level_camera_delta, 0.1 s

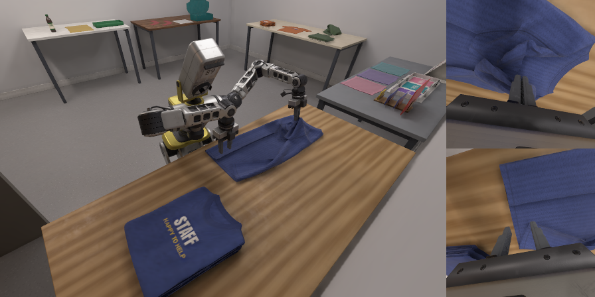R 24 637 737, 0 100 0, 76 0 65, 40. L 433 647 1023, 13 98 -16, 75 1 66, 3. Base. Camera 1540, 1 65 76, 100 -2 0

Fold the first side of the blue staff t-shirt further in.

R500500500500500500500 L498502503499500500498 B500500500
